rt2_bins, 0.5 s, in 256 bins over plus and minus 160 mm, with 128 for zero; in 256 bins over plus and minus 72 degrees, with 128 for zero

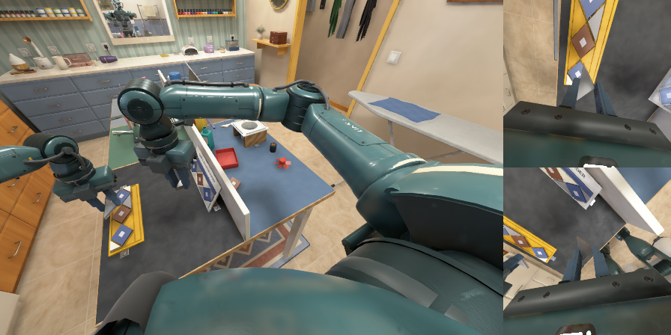R 437 -17 1081, 0 0 -100, -60 -80 0, 21. L 560 196 978, -1 0 -100, -1 -100 0, 29. Base. Camera 102 -40 1406, 63 -35 -69, -48 -88 0

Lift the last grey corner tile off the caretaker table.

0 128 128 128 128 128 128 221 128 128 128 128 128 128 205 121 180 128
